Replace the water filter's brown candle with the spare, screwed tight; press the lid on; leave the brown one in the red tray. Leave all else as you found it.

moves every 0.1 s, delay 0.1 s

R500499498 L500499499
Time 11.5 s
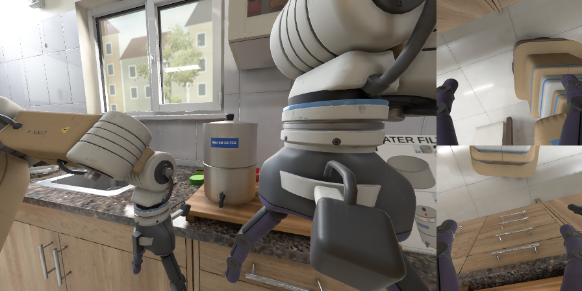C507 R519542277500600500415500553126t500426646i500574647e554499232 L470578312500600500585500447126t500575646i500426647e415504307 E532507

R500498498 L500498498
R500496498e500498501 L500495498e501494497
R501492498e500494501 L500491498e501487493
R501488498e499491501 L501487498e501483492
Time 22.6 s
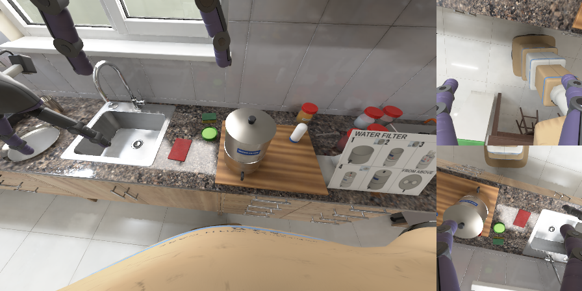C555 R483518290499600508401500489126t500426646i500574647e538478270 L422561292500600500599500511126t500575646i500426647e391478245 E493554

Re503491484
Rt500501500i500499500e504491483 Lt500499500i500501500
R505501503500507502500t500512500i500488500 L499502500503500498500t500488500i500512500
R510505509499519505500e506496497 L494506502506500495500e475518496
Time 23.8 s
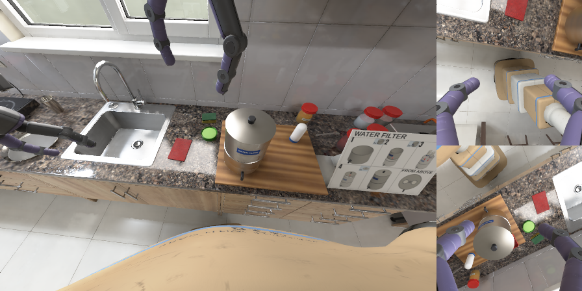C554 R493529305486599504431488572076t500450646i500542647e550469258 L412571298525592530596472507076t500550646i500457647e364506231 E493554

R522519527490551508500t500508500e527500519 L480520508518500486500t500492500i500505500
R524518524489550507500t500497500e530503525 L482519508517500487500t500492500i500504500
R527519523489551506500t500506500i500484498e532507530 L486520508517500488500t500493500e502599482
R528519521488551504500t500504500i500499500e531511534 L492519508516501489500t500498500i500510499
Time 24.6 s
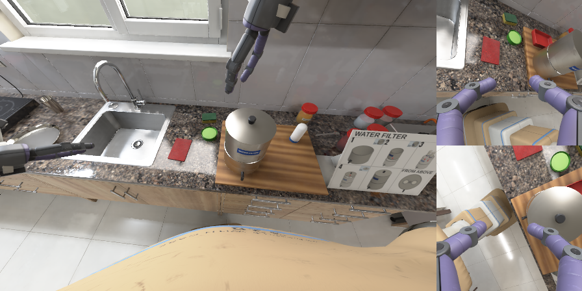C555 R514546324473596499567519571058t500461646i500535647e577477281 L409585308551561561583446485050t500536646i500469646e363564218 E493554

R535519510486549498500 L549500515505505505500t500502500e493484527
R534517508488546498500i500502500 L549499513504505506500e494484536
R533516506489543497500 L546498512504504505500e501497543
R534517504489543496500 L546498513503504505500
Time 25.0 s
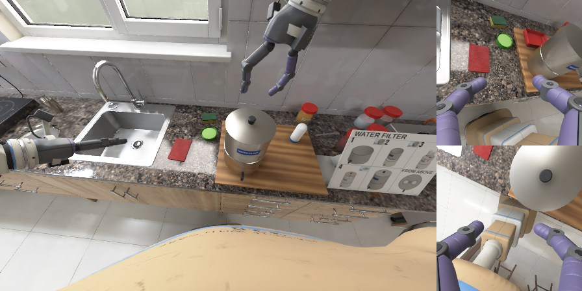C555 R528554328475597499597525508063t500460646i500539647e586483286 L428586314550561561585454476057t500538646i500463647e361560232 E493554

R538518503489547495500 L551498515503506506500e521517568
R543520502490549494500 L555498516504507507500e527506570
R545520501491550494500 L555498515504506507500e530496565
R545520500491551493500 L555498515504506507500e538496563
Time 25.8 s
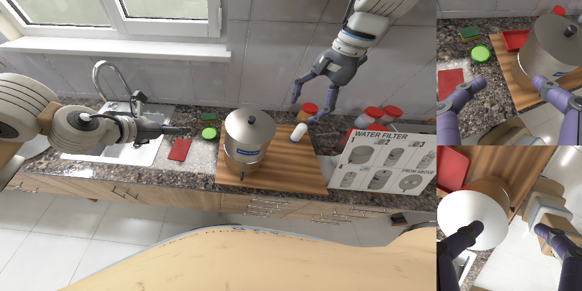C555 R564572330491600499514501401063t500460646i500540647e604494286 L474586328549563559586474456058t500538646i500463647e392562282 E493554

R543519500497551493500e514512500 L553499515504506506500
R537516500498545494500e512513501 L552499515504506506500
R529513499500536495500e509510501 L553499515504506506500
R518507499500523497500 L552499515504506506500
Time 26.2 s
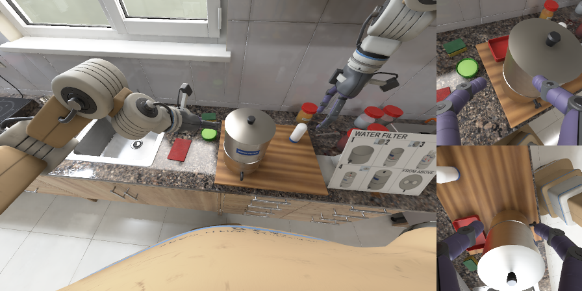C555 R581580330498600500450499414063t500460646i500540647e611499285 L497586335548565558584485447058t500538646i500463647e415559292 E493554

R506502498 L551499515504506505500
R499499498500502499500 L551499515504506505500
L547498514504505505500e544492502
L526498507502503502500e526498499
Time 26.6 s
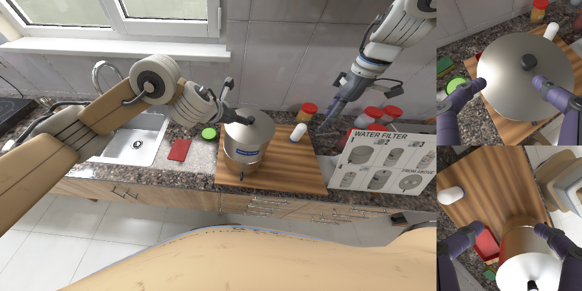C555 R582581330500600499442499418063t500460646i500540647e611499285 L519587342547567558580496440058t500538646i500463647e434555295 E493554

L508498502
hold
hold
hold
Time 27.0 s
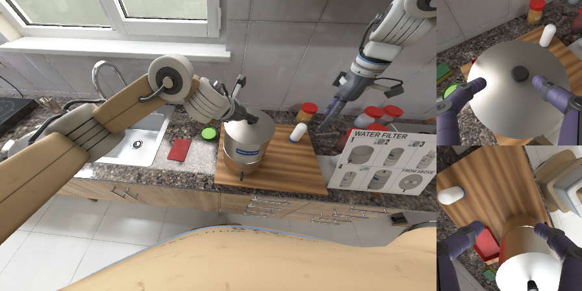C555 R582580330500600500443499418063t500460646i500540647e611499285 L521586343548566557579496439058t500538646i500463647e436555294 E493554

hold
hold
R499498497 L498498497
R498497497 L498497496
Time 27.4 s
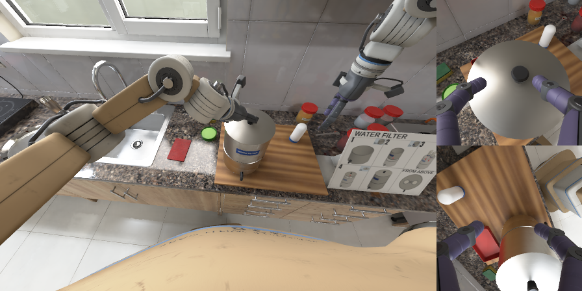C555 R582581330499600499443499418063t500460646i500540647e611499285 L521586343548566557579496439058t500538646i500463647e436555294 E493554

L498498497
hold
hold
L506502501501501501500e504494501
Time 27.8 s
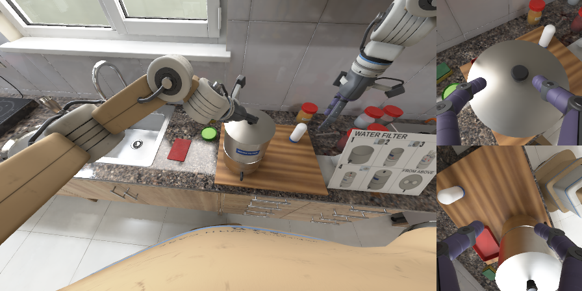C555 R582580330500600500443499418063t500460646i500540647e611499285 L521586342548566557579496439058t500538646i500463647e436555294 E493554

L513507503502502503500t500495500i500505500e509488502
L516513504502503503500e511490501
L515517504501502502500t500495500i500505500e511494500
L509516502t500495500i500505500e506497500
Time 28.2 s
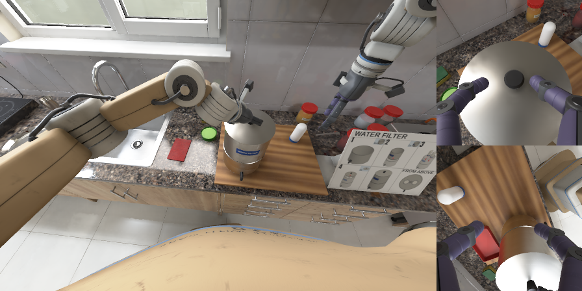C555 R582580330500600500443499418063t500460646i500540647e611499285 L528592345547567557577500436049t500533646i500467647e440551295 E493554

L503512500t500496499i500506499e501500500
L500507498t500486496i500521494
L499502498t500495499i500507498
Lt500501501i500497501
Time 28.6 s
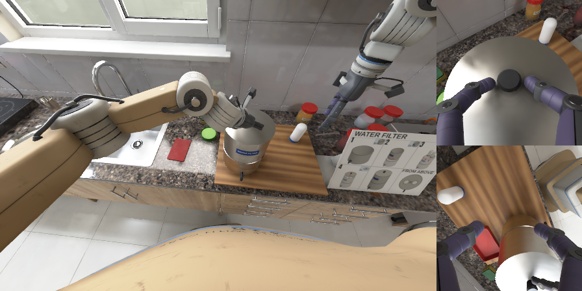C555 R582580330500600500443499418063t500460646i500540647e611499285 L529596345547567557577500436025t500522644i500481644e441552294 E493554

Lt500499502i500494503
Lt500491501
Lt500489500
Lt500496499i500510498
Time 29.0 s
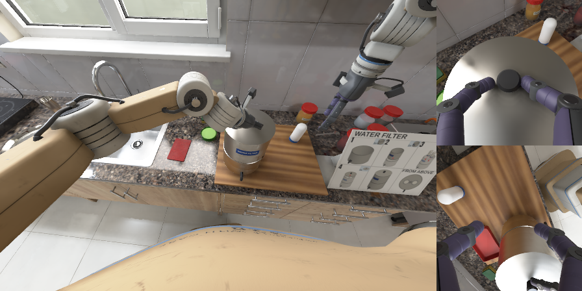C555 R582580330499600500443499418063t500460646i500540647e611499285 L529596345547567557577500436028t500519646i500474647e441552294 E493554

Lt500486493i500527490
Lt500476487i500540479
Lt500479489i500531484
L498494498t500478490i500530486
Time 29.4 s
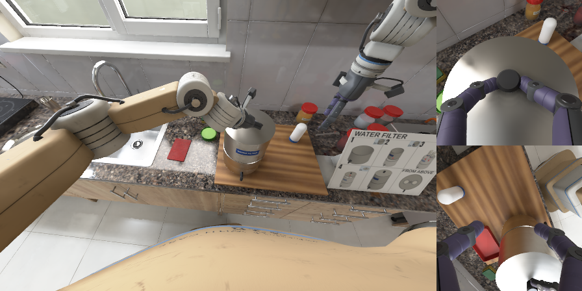C555 R582580330500600499443499418063t500460646i500540647e611499285 L529596345547567557577500436020t500518645i500481645e441552294 E493554

L498491498e500492502
Lt500476489i500533484e500491502
Lt500475488i500535482
Li500536481
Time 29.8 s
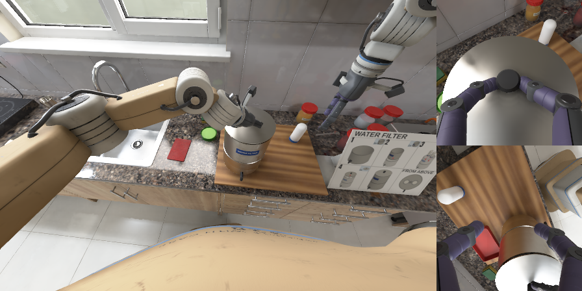C555 R582580330500600500443499418063t500460646i500540647e611499285 L529595345547567557577500436020t500518645i500481645e441549295 E493554

Lt500474487i500537480
L499496498i500538479
L499489498t500473486i500539478e501490502
L498482498t500471485i500541476e502483502
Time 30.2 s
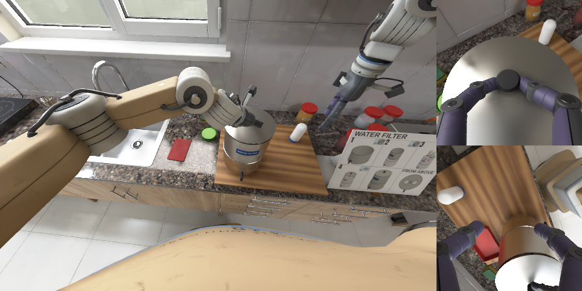C555 R582580330500600499443499418063t500460646i500540647e611499285 L529593345547567557577500436020t500518645i500481645e441548295 E493554

L494476497e498482503
R497499499i500499500 L487474496e491484504
R488500501500504500500t500506500i500490499 L470483494
R477502504500508500500t500503500i500497500 L453492492
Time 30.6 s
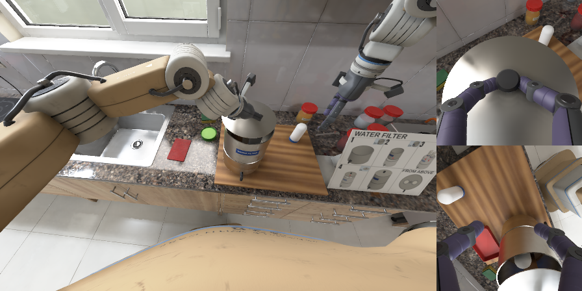C555 R580580330499600499441499419061t500461646i500538647e609499286 L523584344547567557577500436020t500517645i500481645e435541297 E493554

R465503508501512500500t500509499i500487498 L444498491
R457505510501515500500t500499500i500503500 L443500491
R455506511500517500500 L444500490
R455506511500517500500 L445500489
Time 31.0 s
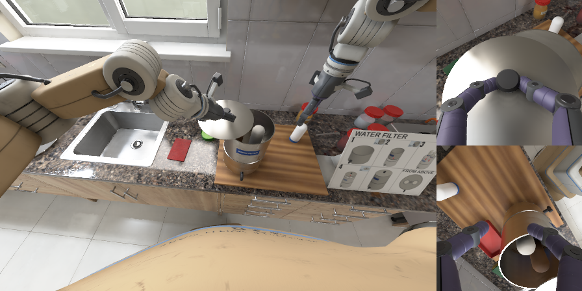C555 R565583335500600499425500433053t500464646i500534646e599500295 L500584341547567558577500436020t500517645i500481645e414543295 E493554

R454506511501517500500 L445500490
R454506511501517500500e458505518 L444500490
R454506511501517500500 L443500490
R456505510501516501500 L446500490
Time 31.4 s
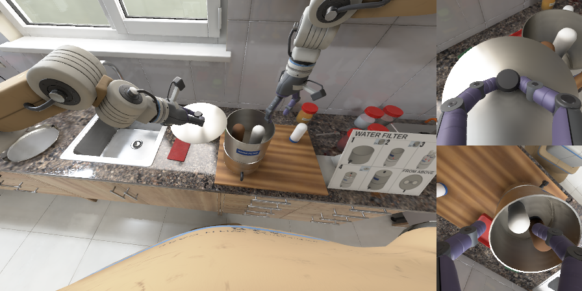C555 R545586341501600500411501455058t500462646i500537646e581502302 L477585337547567558577500436020t500517645i500481645e392545286 E493554

R463505508501513501500 L455500491
R474503506501510500500 L467499493
R486501502 L483499496
R497500499500502501500 L496499498
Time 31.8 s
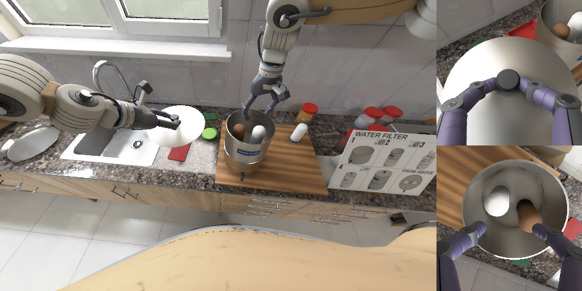C555 R533588344501600500405501468058t500462646i500537646e571505305 L463585335548567557577500436020t500517645i500481645e380546276 E493554

hold
R503499499 L502498499
hold
hold
